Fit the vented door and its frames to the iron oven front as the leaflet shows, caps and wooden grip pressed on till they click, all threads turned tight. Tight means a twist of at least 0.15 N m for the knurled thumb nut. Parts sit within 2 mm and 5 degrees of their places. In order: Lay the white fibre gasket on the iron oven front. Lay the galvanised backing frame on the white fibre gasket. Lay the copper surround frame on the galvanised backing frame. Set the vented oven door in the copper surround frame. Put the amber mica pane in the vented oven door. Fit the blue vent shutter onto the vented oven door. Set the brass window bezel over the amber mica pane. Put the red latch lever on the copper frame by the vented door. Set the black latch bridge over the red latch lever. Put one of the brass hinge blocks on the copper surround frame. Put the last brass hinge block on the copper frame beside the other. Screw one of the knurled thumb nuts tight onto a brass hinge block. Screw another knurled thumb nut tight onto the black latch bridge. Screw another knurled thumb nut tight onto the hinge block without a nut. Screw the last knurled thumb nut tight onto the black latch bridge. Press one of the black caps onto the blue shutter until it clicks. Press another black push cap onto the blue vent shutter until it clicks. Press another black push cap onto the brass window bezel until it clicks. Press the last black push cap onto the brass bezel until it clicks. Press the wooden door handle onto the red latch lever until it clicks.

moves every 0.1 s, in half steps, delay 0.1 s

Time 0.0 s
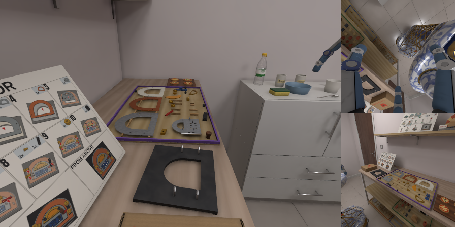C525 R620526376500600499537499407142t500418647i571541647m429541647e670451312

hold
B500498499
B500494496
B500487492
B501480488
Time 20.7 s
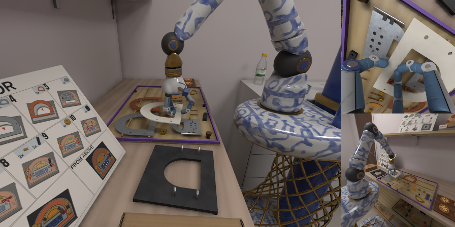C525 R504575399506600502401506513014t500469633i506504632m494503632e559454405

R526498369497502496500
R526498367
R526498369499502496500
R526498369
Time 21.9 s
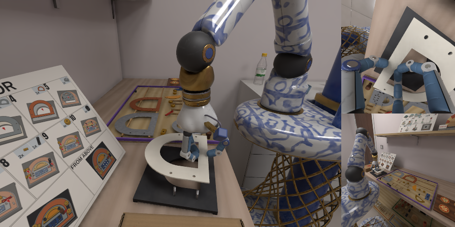C525 R516574342511599501402510516014t500469633i506504632m494503632e562461381

hold
hold
R505512495500502498500
R511524490501502496500
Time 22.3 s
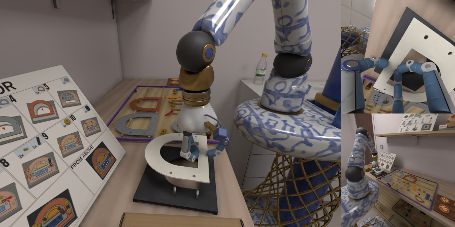C525 R516574342511599501402510516014t500469633i506504632m494503632e562460381

R510528488501502496500
R509522491501500496500
R507512495
hold
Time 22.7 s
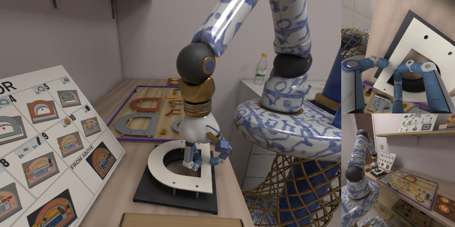C525 R518579340514599502402513517014t500469633i506504632m494503632e559464378

hold
hold
R498502500
R498506500
R500508502
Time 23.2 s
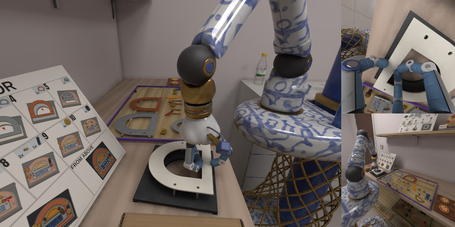C525 R518580340514599502402513517014t500469633i506504632m494503632e559464378

R500506502
R500504500
R500504500
hold
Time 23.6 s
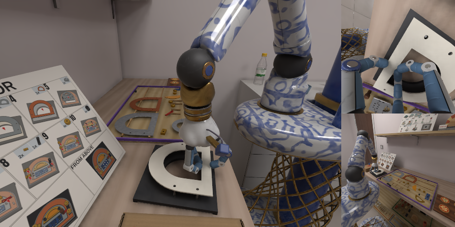C525 R518581340514599502402513517014t500469633i506503632m494503632e558464378

hold
R500500500
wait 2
R500506500
R500514500
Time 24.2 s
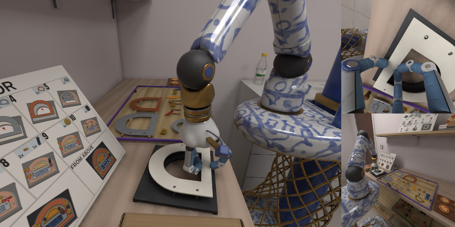C525 R518582340514599502402513517014t500469633i506503632m494503632e558465378

R500518500
R500518500
R500516500
R500514500
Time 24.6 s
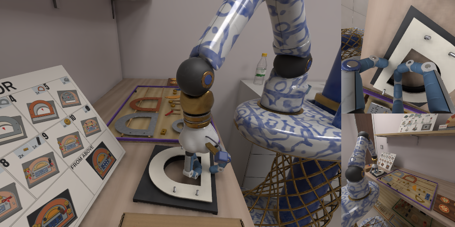C525 R518586340514599502402513517014t500469633i506503632m494503632e557467376

R500510500
hold
hold
hold
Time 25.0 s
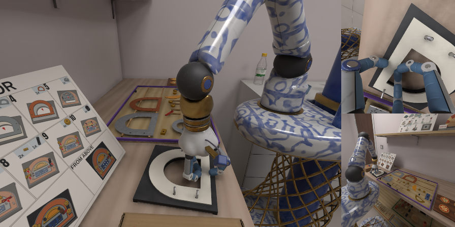C525 R518587340514599502402513517014t500469633i506503632m494503632e556467376

R500498500t500501500i503502500m497502500
Rt500498502i515509503m485509503
Rt500496503i523513504m477514504
Ri520512504m479512504
Rt500497502
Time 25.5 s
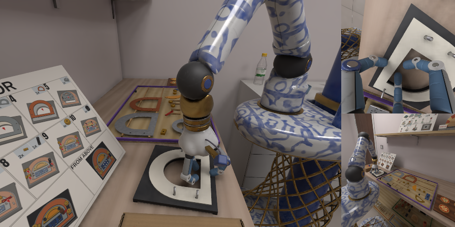C525 R518587340514599502402513517044t500467635i525514635m475514636e556467376

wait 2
Rt500498501m499501500
hold
R500500500i501500500
hold
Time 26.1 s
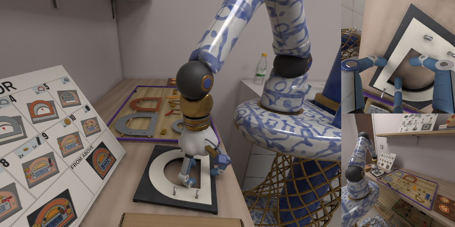C525 R518587340514599502402513517053t500465636i530517636m470518637e556467376

R500496500
R500486500498500502500t500499500
R502476500499500506500
R502468502498500512500t500501500
R504466501497500519500
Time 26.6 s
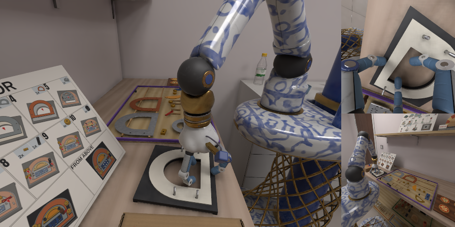C525 R518583340511599501402511517054t500464636i530517636m470518637e560464378

R502470502497500519500
R502478500498500512500
R500488500499500506500
hold
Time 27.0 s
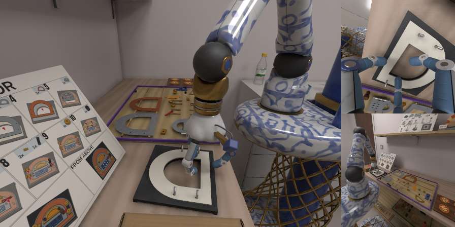C525 R519578340500600499401500517054t500465636i530517636m470518637e566459379

R500498500
hold
R498498502i499500500
R492492515t500501499i499500499m501500499
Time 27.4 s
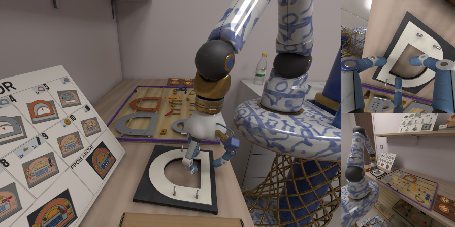C525 R518578340500600499401500517054t500465636i530517636m470518637e566459379

R482488533
R468488557502498498500
R452494577502496498500
R441498595502494498500
